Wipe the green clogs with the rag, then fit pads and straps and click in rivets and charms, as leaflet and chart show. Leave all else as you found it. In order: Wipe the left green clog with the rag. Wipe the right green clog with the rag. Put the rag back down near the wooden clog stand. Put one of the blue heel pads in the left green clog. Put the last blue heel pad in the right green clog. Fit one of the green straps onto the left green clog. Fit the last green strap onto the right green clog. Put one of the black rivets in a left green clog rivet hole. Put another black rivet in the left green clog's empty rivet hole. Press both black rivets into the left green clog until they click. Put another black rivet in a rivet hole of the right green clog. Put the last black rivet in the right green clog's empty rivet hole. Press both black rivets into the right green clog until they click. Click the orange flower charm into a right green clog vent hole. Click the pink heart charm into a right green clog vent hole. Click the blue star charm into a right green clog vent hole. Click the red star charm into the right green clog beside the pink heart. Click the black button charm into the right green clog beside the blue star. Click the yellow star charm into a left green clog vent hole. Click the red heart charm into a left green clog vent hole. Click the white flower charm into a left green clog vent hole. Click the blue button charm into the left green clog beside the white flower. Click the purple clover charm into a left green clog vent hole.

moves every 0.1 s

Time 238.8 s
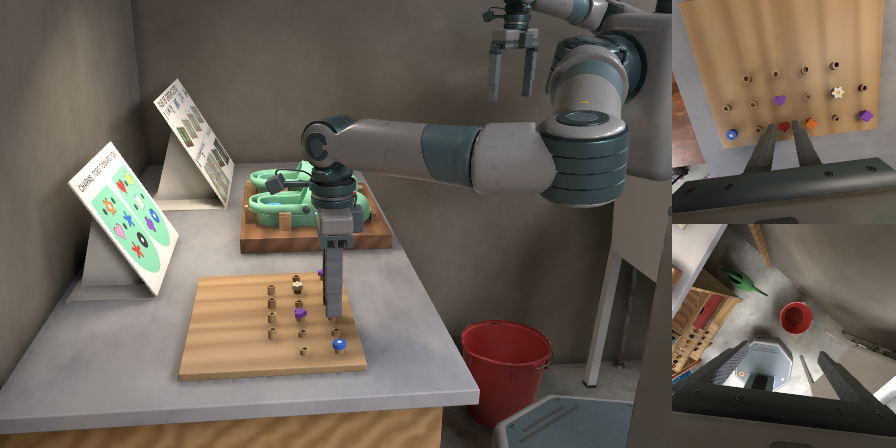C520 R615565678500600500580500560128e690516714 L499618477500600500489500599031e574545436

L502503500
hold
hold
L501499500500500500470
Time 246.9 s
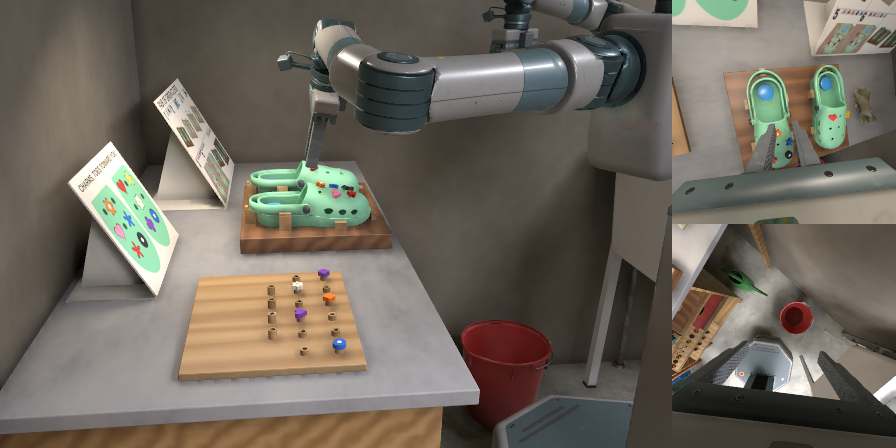C520 R615565678500600500580500560128e691516714 L487583575482594531493468594030e521532475

L498515429490500495500e526516468
L499518429490500494500e525516471
L498519430490499494500e525517473
L499521431490500494500
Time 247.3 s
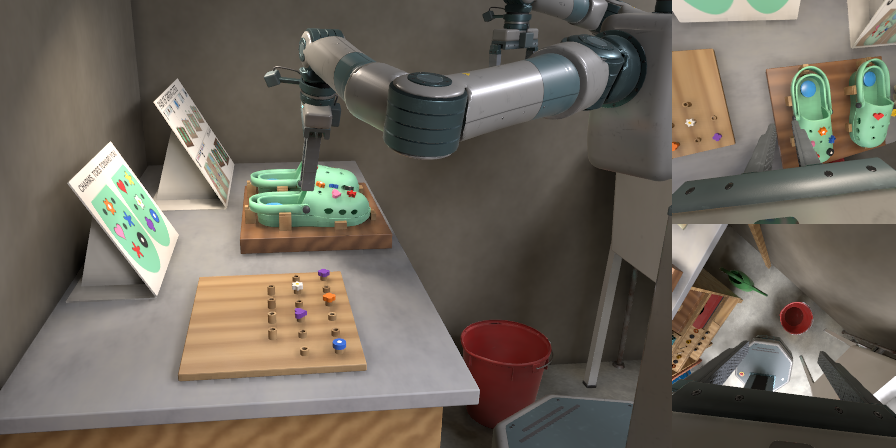C520 R615565678500600500580500560128e691516714 L486589551488597520491479597030e531537463

L499523432491500495500
L499525433491500495500
L499526433491499495500
L499527434491499495500e522505482
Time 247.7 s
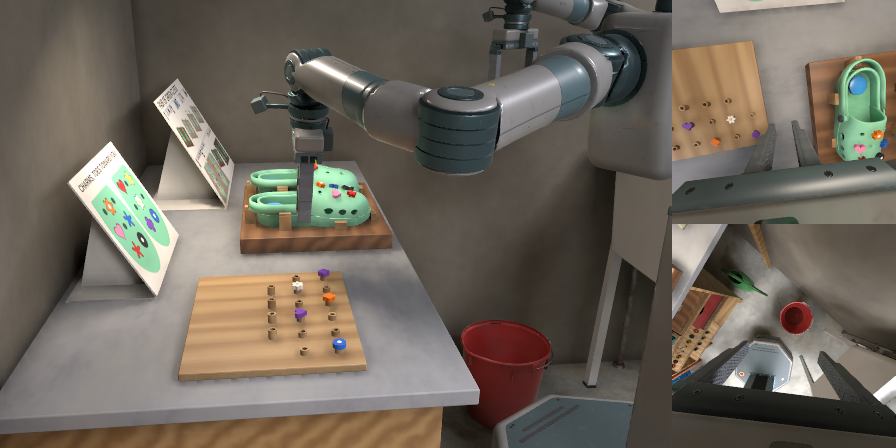C520 R616565678500600500580500560128e691515714 L486598528495599510490489599030e540540455

L499529435492500496500e522506483
L499530439493500497500e521507485
L499529445494500497500e517504488
L500525455495500498500e512502492
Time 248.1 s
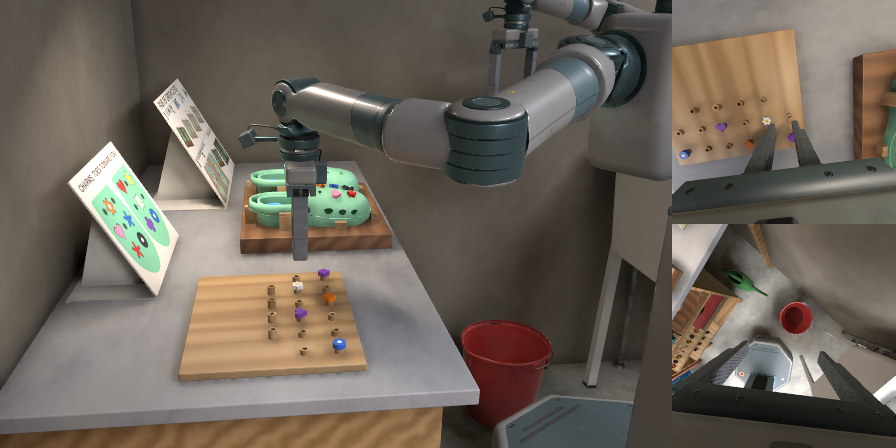C520 R615565678500600500580500560128e691516714 L485608508499600503489497599030e548543449

L500520466496500498500e509501494
L501512480
hold
hold
